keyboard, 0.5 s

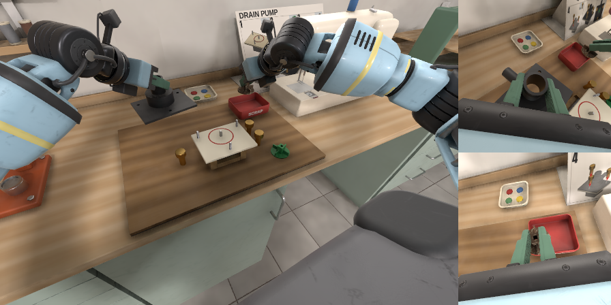R 53 266 578, -36 67 65, 88 0 48, 15. L -180 225 476, 30 60 74, 92 1 -39, 35. Base. Head -29 45. Camera 1305, 0 70 71, 100 0 0

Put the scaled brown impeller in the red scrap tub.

R> d13 f46 w34 x7 L> x9
